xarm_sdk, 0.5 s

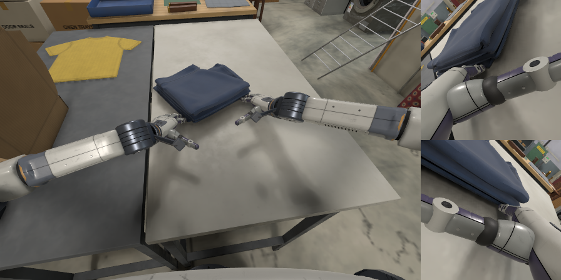R 638 -194 -5, 20 6 -98, 93 30 21, 96, tips 122 1 32, 24 134 107, 4 139 114, -16 133 108, -36 119 90. L 548 102 -8, 17 -6 -98, -93 31 -18, 96, tips 122 -2 32, 27 -131 110, 6 -140 113, -15 -134 108, -35 -118 91. Base. Head -3 52. Camera 125 -4 517, 62 -3 -78, -5 -100 0
right.set_servo_cartesian([638.2, -193.5, -5.2, 167.8, 0.2, 108.0])
right.set_gripper_position(850)
right.move_thumb(122.1, 1.2, 31.5)
right.move_index(24.5, 134.3, 107.0)
right.move_middle(3.9, 138.9, 114.3)
right.move_ring(-15.5, 133.3, 108.1)
right.move_little(-35.5, 119.3, 90.0)
left.set_servo_cartesian([547.8, 102.3, -8.2, -169.5, -0.1, -108.6])
left.set_gripper_position(850)
left.move_thumb(122.4, -2.3, 32.2)
left.move_index(27.1, -131.3, 109.6)
left.move_middle(6.5, -140.2, 113.4)
left.move_ring(-15.3, -133.6, 108.0)
left.move_little(-34.9, -118.1, 91.1)
base.move(0.0, 0.0, 0.0)
head.move(-2.9, 51.6)

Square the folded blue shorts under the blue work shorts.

right.set_servo_cartesian([642.6, -196.1, -6.2, 167.5, 0.1, 108.2])
right.move_thumb(122.5, 1.1, 30.9)
right.move_index(26.6, 137.1, 104.2)
right.move_middle(3.9, 139.3, 113.9)
right.move_ring(-15.6, 133.3, 108.0)
right.move_little(-35.0, 118.7, 90.9)
left.set_servo_cartesian([548.4, 96.9, -7.8, -169.4, 0.0, -109.0])
left.move_thumb(121.8, -0.5, 31.8)
left.move_index(22.7, -134.3, 106.6)
left.move_middle(4.3, -139.8, 113.8)
left.move_ring(-15.3, -132.7, 108.9)
left.move_little(-34.9, -118.7, 91.6)
base.move(0.0, -0.1, 0.0)
